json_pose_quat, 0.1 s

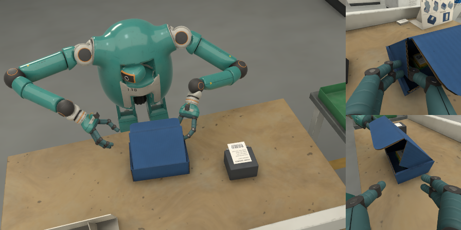R 430 -179 982, 36 71 -61, 89 -45 1, 75, tips 0 -47 145, 12 45 147, -12 45 147. L 495 121 962, 69 -46 -56, -55 -83 0, 0, tips 0 9 146, 12 -11 147, -12 -5 145. Base. Camera 1603 -124 2180, -71 13 -69, 23 97 -5
{"right": {"position": [0.430, -0.179, 0.982], "rotation": [0.230, -0.762, -0.472, -0.379], "gripper": 0.075, "thumb": [0.000, -0.047, 0.145], "index": [0.012, 0.045, 0.147], "middle": [-0.012, 0.045, 0.147]}, "left": {"position": [0.495, 0.121, 0.962], "rotation": [0.137, 0.846, -0.255, 0.447], "gripper": 0.000, "thumb": [0.000, 0.009, 0.146], "index": [0.012, -0.011, 0.147], "middle": [-0.012, -0.005, 0.145]}, "base": [0.000, 0.000, 0.000]}

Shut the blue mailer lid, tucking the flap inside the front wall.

{"right": {"position": [0.438, -0.165, 1.016], "rotation": [0.230, -0.762, -0.500, -0.342], "gripper": 0.076, "middle": [-0.012, 0.046, 0.147]}, "left": {"position": [0.496, 0.123, 0.958], "rotation": [0.136, 0.848, -0.259, 0.441], "thumb": [0.000, -0.014, 0.132], "index": [0.012, 0.014, 0.135], "middle": [-0.012, 0.005, 0.141]}}
